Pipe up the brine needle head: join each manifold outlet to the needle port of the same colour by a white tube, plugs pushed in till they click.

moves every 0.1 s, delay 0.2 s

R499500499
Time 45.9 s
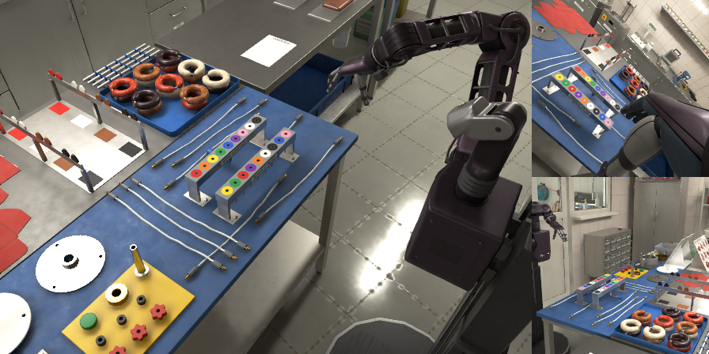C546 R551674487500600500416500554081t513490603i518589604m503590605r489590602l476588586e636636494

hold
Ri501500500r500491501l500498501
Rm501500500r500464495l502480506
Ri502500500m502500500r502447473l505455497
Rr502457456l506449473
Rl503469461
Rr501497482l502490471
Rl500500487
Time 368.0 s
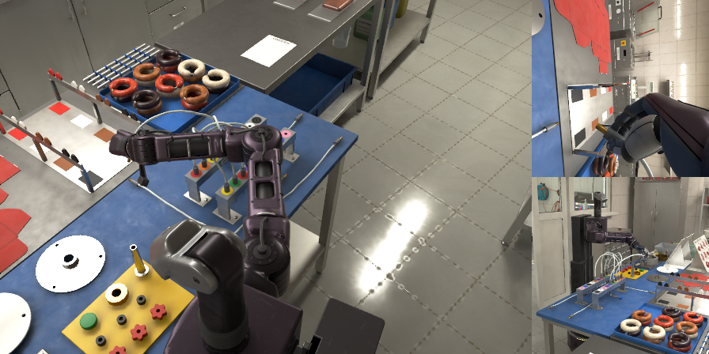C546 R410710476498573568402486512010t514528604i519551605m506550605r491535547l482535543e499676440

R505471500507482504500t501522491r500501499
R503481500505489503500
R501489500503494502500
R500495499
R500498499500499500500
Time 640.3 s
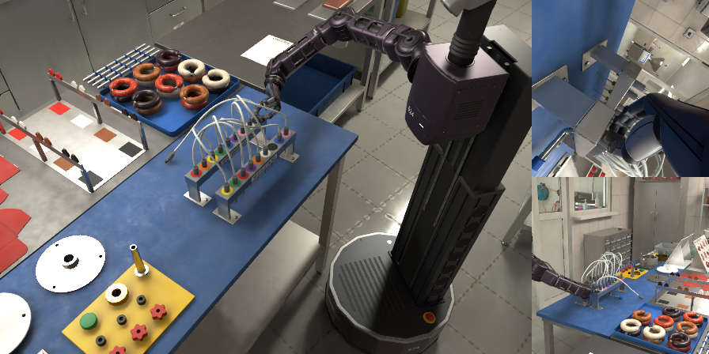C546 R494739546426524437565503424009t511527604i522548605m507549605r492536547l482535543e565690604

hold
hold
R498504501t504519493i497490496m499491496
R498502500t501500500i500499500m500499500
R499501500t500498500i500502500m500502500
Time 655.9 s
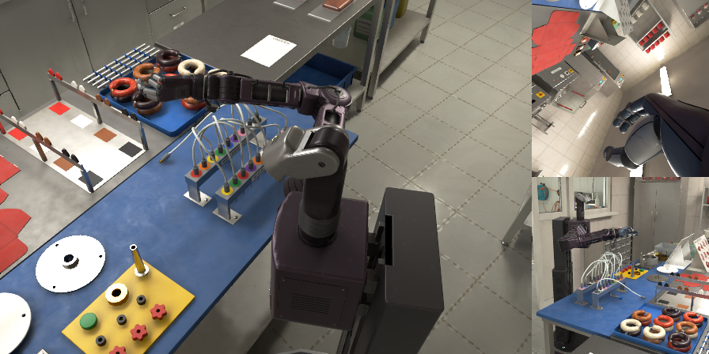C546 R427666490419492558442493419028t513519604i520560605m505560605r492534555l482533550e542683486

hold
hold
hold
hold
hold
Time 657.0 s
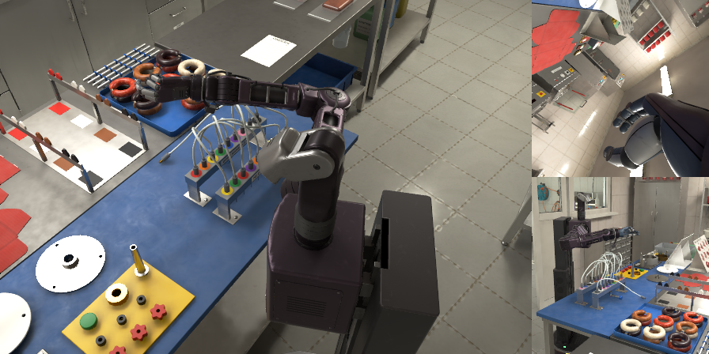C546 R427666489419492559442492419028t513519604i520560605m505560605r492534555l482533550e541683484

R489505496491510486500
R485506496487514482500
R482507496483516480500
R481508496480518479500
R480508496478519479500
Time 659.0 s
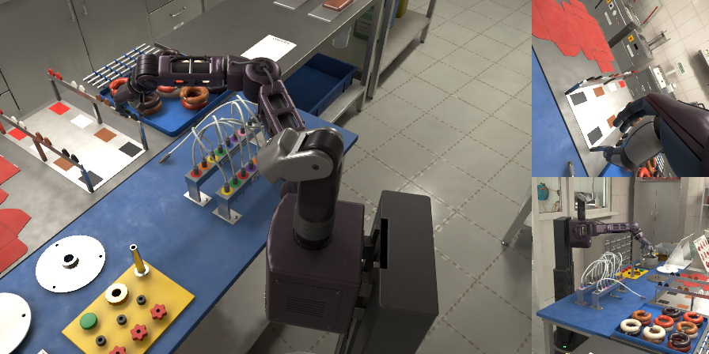C546 R412702500507597522405499531028t513519604i520560605m505560605r492534555l482533550e498660481

R524555534500529507500
R525555535501529507500
R524553533501528507500
R521547529502525506500e494515499
R518539524502521505500e491511498
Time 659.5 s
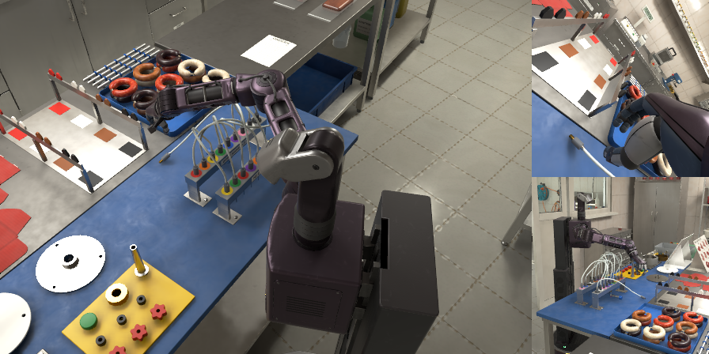C546 R423728517506598519430491571028t513519604i520560605m505560605r492534555l482533550e503670484

R512527516502515503500
R508517510501509502500
R504508504501504501500
hold
hold
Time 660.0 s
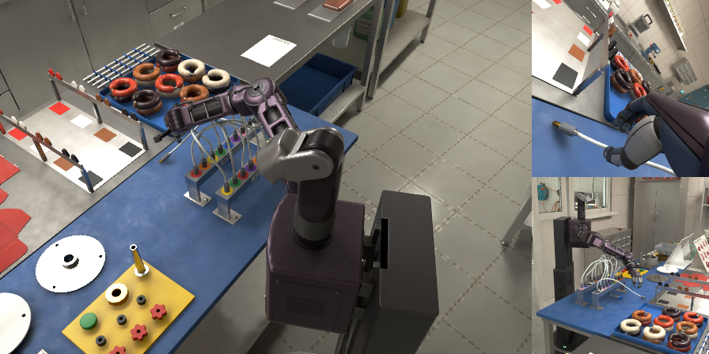C546 R430744526505598519453486587028t513519604i520560605m505560605r492534555l482533550e500675483

R500499498500500500500
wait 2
R494503496502501496500
R485509493504502491500
R473517488507502485500e450516478
R466523485509503481500
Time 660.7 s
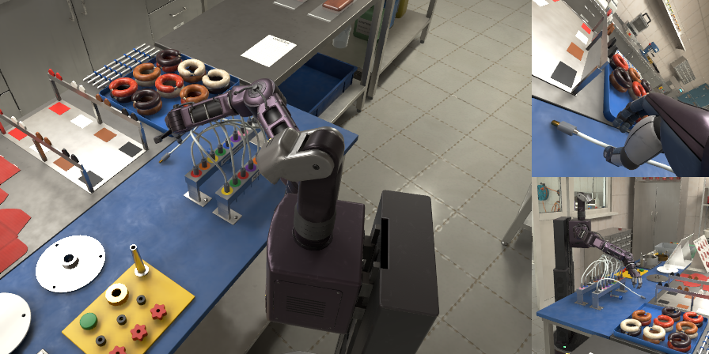C546 R430744526506598520454485587028t513519604i520560605m505560605r492534555l482533550e499676483

R470527486508502484500
R479528491505502490500
R493525498
R501521502501500499500
R505514503
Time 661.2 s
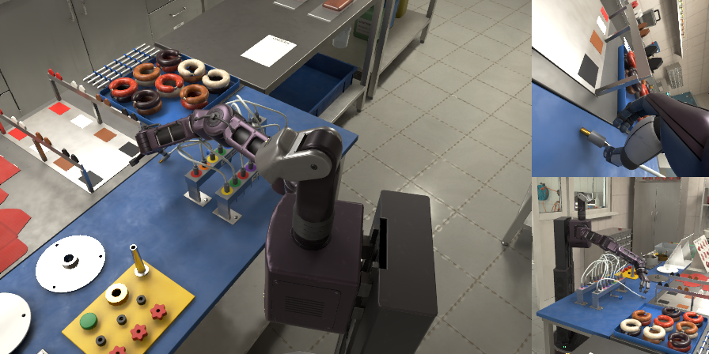C546 R417755521529591529453487588028t513519604i520560605m505560605r492534555l482533550e474687469

R504510502t500504500i500495500m500495500
hold
Ri500495500m500495500
Rt500503500i500495500m500495500
Rt500503500i500495500m500495500
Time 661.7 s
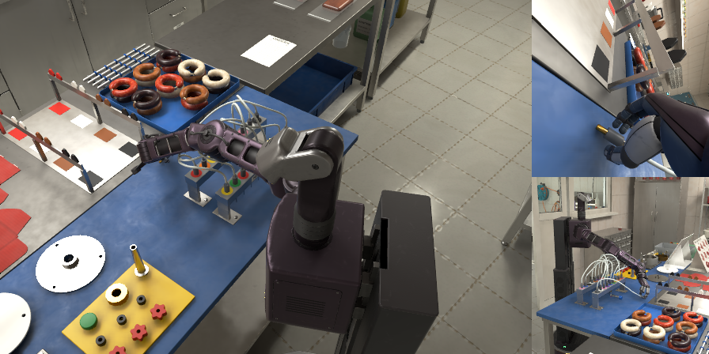C546 R418762522530590530453487587022t513521604i520556605m505556605r492534555l482533550e472694465

Rt500503500i500495500m500495500
Rt499503500i500495500m500495500
Rt499499500m500499500
Rt500509498i499496498m500496498r500500499
Rt502519494i499493497m499493496r500500497l501500498
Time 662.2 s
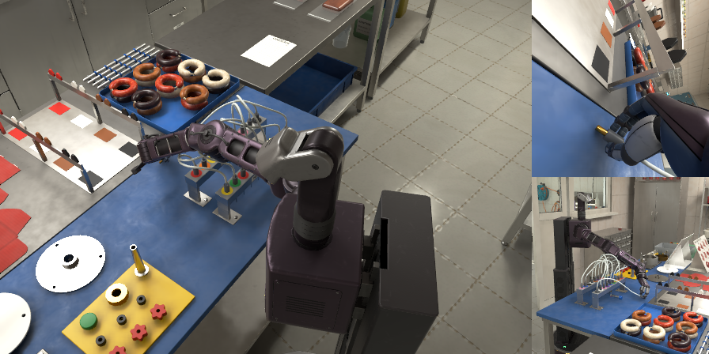C546 R418762523530590530453487587013t513524604i520550606m505550606r492534555l482533550e472694465

Rt503526489i498490495m499489494
Rt503524490
Rt503524490i498488495m500488494r500500498l501500498
Rt503523491i498487495r500500498
Rr500500498l500500498
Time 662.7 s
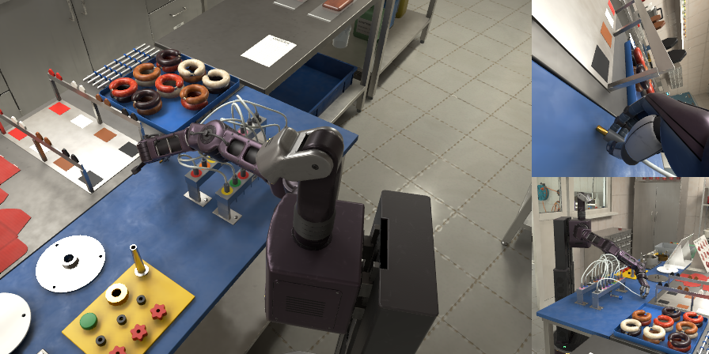C546 R418762523530590530453487587010t513527604i520549605m505549605r492534553l483533548e472694465

hold
Rr500500498l500500498
hold
hold
R502499499r500501498l500501499
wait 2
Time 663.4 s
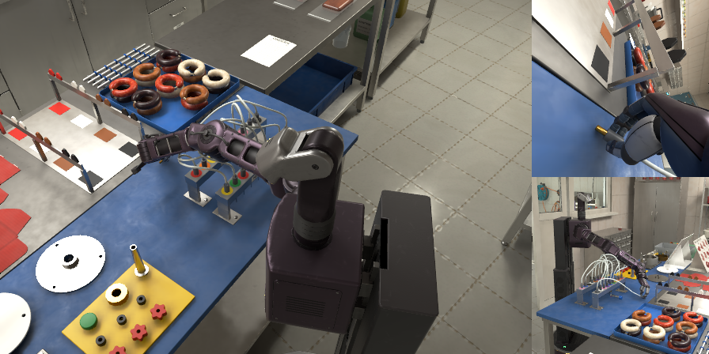C546 R418762523530590530453486587010t513526604i520549605m506549605r492534549l482533544e472694465

hold
R501496498
R501493498
R501487499
R501481499
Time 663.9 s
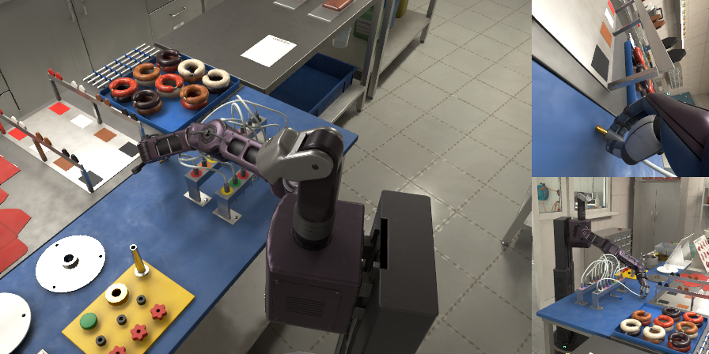C546 R418762523530590530453487587010t513526604i520548605m506549605r492535548l482534544e472693465

R503471499500498500500
R505462498499495500500
R509453498499490500500e530462526
R513446498498486499500
R516440497498482499500
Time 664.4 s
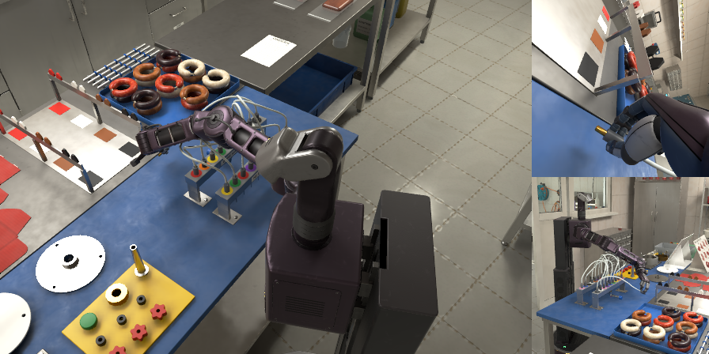C546 R419752522529590531451487586010t513526604i520548605m506549605r492535548l482534544e477685471

R519436497498480499500
R519435496498478499500
R520435497498477498500
R520434497498476498500
R520433497498476498500e541492506
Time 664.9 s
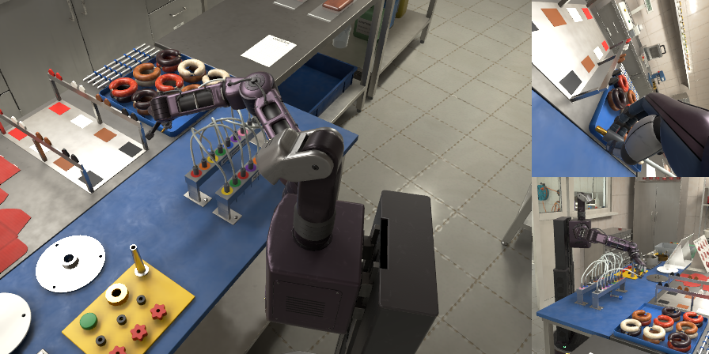C546 R426724522521591536428490569010t513526604i520548605m506549605r492535548l482534544e499670483

R519435496498476498500e534493503
R518438496499478498500
R516448497499481498500t504524490r499501499l500501499
R512458498499485498500
R508471499500489499500
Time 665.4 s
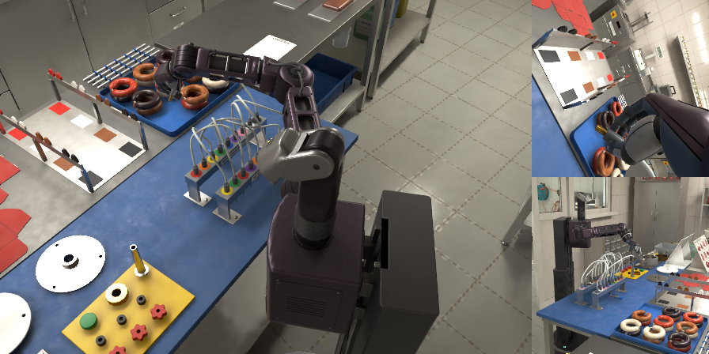C546 R435694521509592539407493536010t513526604i520548605m506549605r492535548l482534544e518666486

R505481499500493499500
R503491499
hold
R500499498
hold
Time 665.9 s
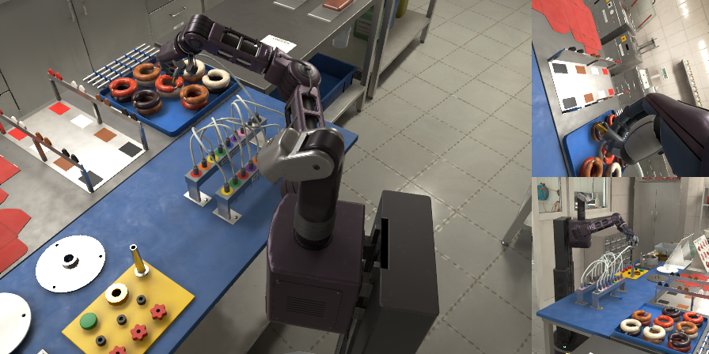C546 R438680521503592539402495520010t515526604i520549605m506548605r491535547l482535543e520664486

Rt501525490m498490495r500501500
hold
hold
R499500499
hold
hold
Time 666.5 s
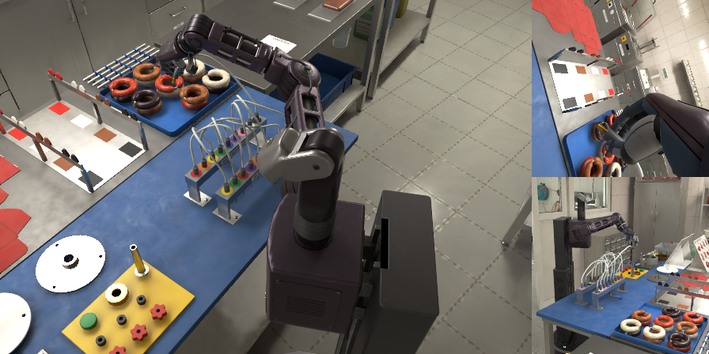C546 R438680520504592539402495520010t515526604i520549605m504548605r491536547l482535543e520664486

hold
Rt500524490 B499500499
B492499490
B479498473
B465497454
B455497441
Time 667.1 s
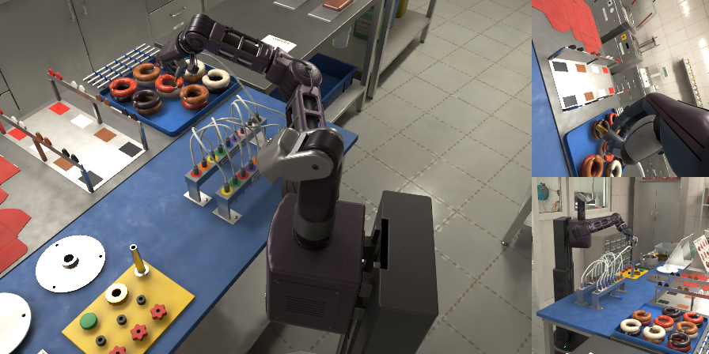C546 R441681522505592539402496522010t514526604i520549605m504548605r491536547l482535543e522664486

B451497436
B454497440
B464497452
B477498470
hold
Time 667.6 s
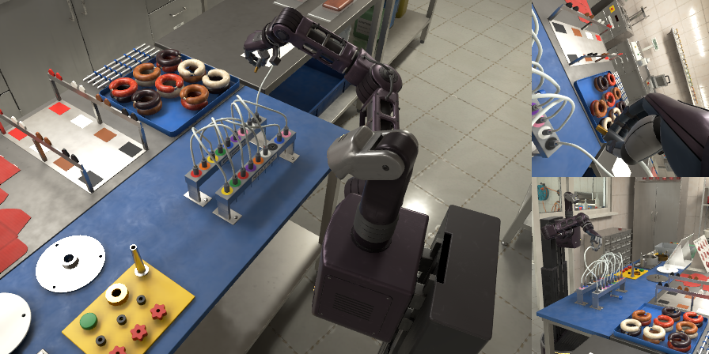C546 R500680533512592537409495541010t513526604i520549605m504548605r491536547l482535543e566664482

hold
hold
hold
hold
hold
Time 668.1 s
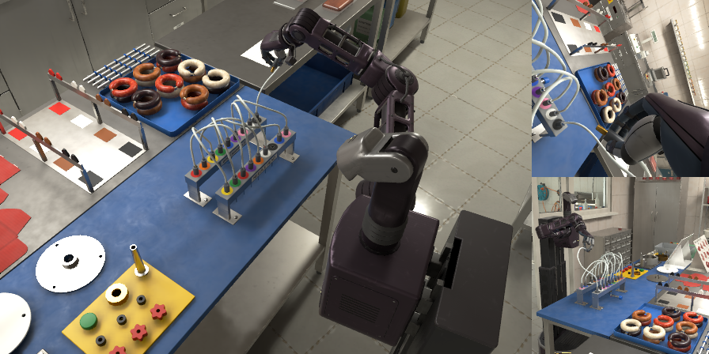C546 R506680534514592537410496544010t513526604i520549605m504548605r491536547l482535543e577664480

hold
hold
R500501499502499499500
R503502498505497498500
R507504498510494496500
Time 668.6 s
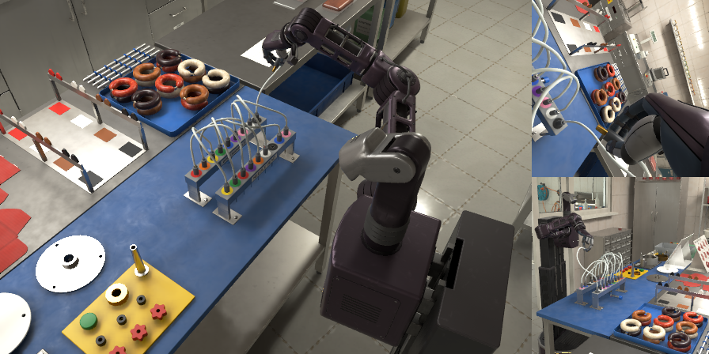C546 R507680534513592537410495544010t513526604i520549605m504548605r491536547l482535543e578664480

R510506498515492494500
R514509498521489493500
R517512498526486492500
R520514498530485493500
R521514498531484494500
